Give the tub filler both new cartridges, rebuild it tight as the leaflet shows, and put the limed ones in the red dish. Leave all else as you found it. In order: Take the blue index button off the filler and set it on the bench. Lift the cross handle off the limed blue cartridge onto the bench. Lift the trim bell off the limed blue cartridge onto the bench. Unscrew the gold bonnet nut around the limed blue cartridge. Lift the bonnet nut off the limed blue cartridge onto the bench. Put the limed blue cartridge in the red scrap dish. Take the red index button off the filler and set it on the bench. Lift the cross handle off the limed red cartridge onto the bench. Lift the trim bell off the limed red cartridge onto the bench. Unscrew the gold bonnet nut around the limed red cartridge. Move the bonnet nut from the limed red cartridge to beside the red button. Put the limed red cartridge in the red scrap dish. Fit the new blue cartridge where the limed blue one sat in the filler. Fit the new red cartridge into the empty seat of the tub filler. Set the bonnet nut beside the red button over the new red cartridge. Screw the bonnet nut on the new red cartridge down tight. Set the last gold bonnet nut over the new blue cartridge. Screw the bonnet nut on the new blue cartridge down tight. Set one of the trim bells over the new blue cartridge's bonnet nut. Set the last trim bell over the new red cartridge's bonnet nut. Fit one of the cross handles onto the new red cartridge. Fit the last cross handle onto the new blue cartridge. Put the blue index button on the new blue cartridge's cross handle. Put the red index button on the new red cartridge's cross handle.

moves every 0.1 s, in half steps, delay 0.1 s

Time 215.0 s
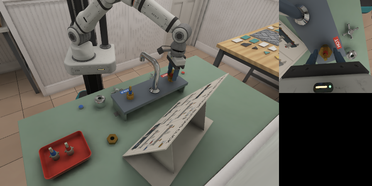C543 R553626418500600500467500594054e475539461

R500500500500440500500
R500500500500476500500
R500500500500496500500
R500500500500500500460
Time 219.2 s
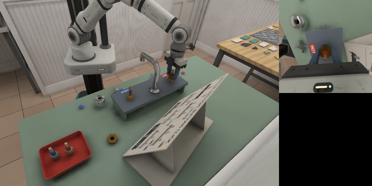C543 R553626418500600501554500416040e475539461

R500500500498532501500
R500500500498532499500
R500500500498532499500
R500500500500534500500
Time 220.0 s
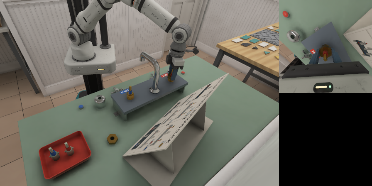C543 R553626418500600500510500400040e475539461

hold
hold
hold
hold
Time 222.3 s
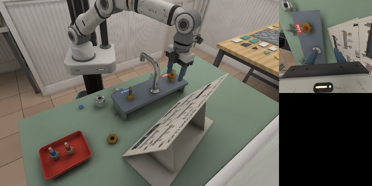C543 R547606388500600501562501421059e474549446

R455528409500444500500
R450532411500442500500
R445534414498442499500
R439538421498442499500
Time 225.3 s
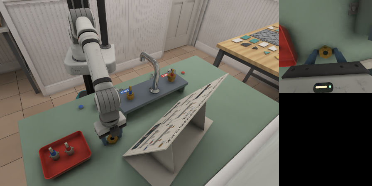C543 R483650336500600500583500556059e447560416

R500500500500500500460
R500500500500500500460
R499500502500500500460
R500498500500500500460
R500498500500500500490
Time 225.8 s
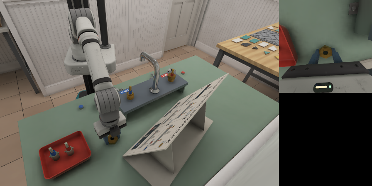C543 R483650336500600500583500556040e447560416

R500500500500500500490
R499500502500500500490
hold
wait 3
R503482503500496500507
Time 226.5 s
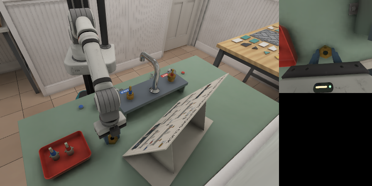C543 R483650336500600500583500556040e447560416

R507462511500486500500
R521440527500466500500
R533430542500444500500
R537426551499428502500
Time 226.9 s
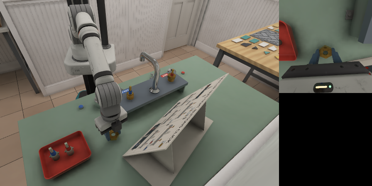C543 R485643339500600500575500566040e447556419

R535428550500420500500
R530434547502418501500
R528438546502418501500
R526440544500418500500
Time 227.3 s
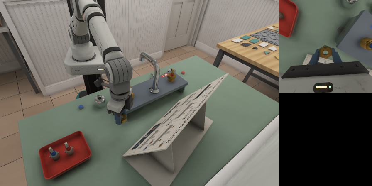C543 R492628349500600500528500596040e449545428

R525442543500416500500
R521444540500416500500
R521444542502416501500
R518442543502418501500
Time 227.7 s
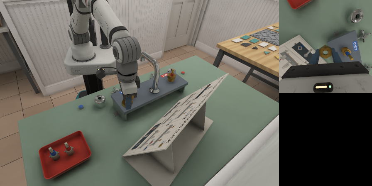C543 R497616359500600500467500594040e449538436

R516444543500418500500
R515444546500416500500
R512444550500416500500
R507450552500422500500
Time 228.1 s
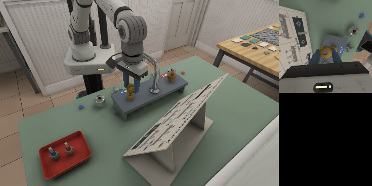C543 R501604368500600500418500557040e448531444

R501462551500432500500
R493492542502440501500
R488526532502444501500
R486566519502440501500
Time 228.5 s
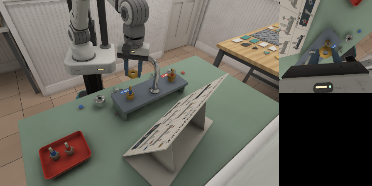C543 R501597378500600500400500509040e446525452

R488590511500438500500
R494598505500454500500
R498588501500476500500
R498562501
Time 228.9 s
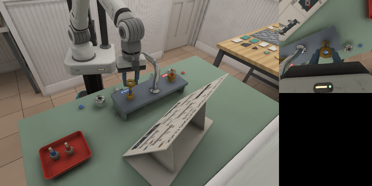C543 R499614381500600500405500468040e446525451

R500536500
R500522500
R500518500
R500510500
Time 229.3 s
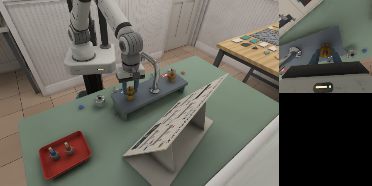C543 R499624381500600500406500465040e448528449

R500502500500500500507
hold
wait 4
R500502500498544499490
R500502500498590499500
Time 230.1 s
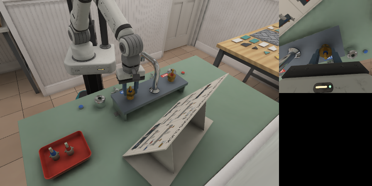C543 R499625381500600500406500465040e448528449

R500502500500610500500
R500502500500612500500
R500502500500612500500
R500502500500612500500
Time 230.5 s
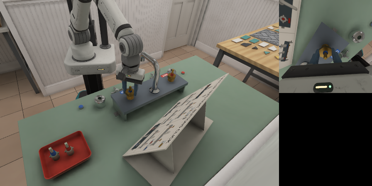C543 R499625381500600500407500536040e448528449

R500502500500612500500
R500502500500612500500
R500502500498612499500
R500502500498612499500
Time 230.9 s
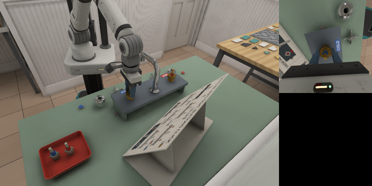C543 R499625381500600500463500593040e448528449

R500502500498612499500
R501502498498610499500
R501502498498610499500
R501502498498612499500
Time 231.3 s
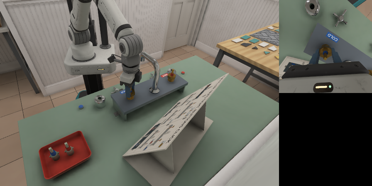C543 R499625381500600500542500591040e448528449

R501502498498612499500
R501502498498612499500
R501502498498612499500
R501502498498612501500
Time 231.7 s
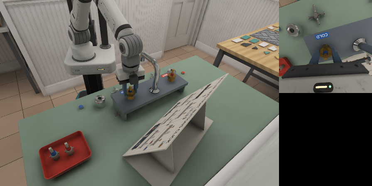C543 R499625382500600501595500531040e448528449

R501502498498610501500
R501502498498610499500
R499500498500612500500
R499500498499612502500
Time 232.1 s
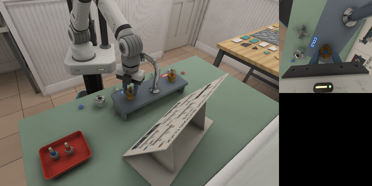C543 R499625382500600500588500452040e448528449

R499500498499612502500
R499500498500612500500
R498500499499610502500
R498500499499610502500
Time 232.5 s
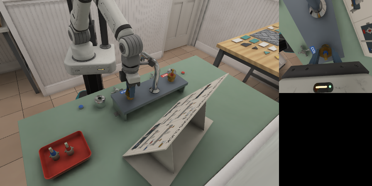C543 R499625381500600500524500403040e448528449

R498500499500612500500
R498500499500604500500
R498500499499566502500
hold
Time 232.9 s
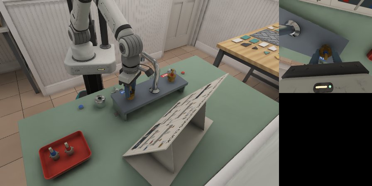C543 R499625381500600500447501415040e448528449

hold
hold
R498500499500500500514
hold
hold
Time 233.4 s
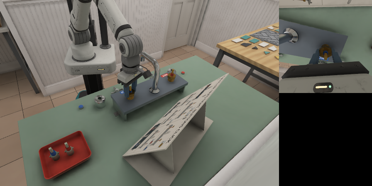C543 R499625381501600500439501421040e448528449

hold
hold
hold
R502500501500476500500
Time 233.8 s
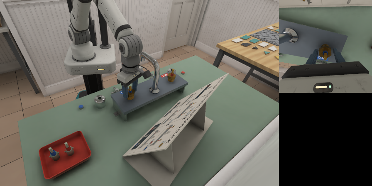C543 R499625381500600500439500421054e448528449

R502500501500432500500
R499500502500402500500
R499498502500392500500
R500498500500392500500
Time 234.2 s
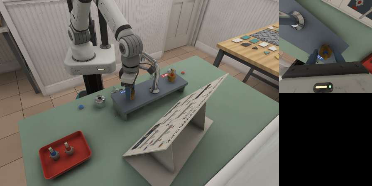C543 R499625381500600500486500401054e448528449

R500500500500392500500
R498500499500392500500
R500500500500390500500
R500500500500390500500
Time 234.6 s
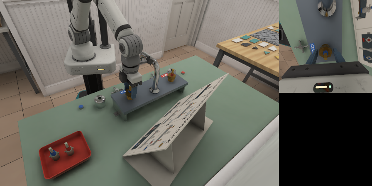C543 R499625381500600500562500421054e448528449

R500500500499392502500
R499498502499392502500
R499498502500392500500
R500500500502392501500
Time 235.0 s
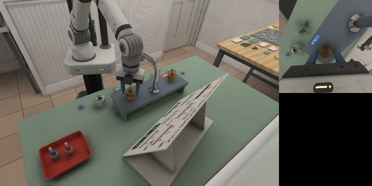C543 R499625382500600500600500490054e448528449

R500500500502392501500
R500500500500390500500
R500500500500390500500
R500500500500392500500
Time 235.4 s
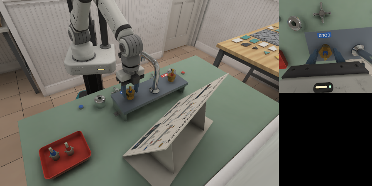C543 R499625381500600500576500565054e448528449

R500500500500392500500
R498498499500392500500
R500498500499392502500
R500500500499390502500
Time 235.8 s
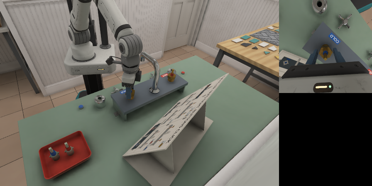C543 R499625381500600500506500600054e448528449

R499500502500390500500
R500500500500392500500
R500500500500392500500
R500500500500392500500
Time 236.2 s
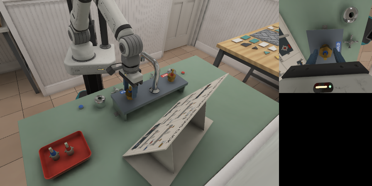C543 R499625381500600500432500573054e448528449

R500500500500392500500
R500500500500416500500
R500500500500458500500
R499498502500488500500
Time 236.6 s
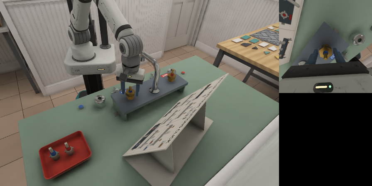C543 R499626381500600500401500515054e448528449

hold
R500500500500500500460
R500500500500502500460
R500500500500502500460
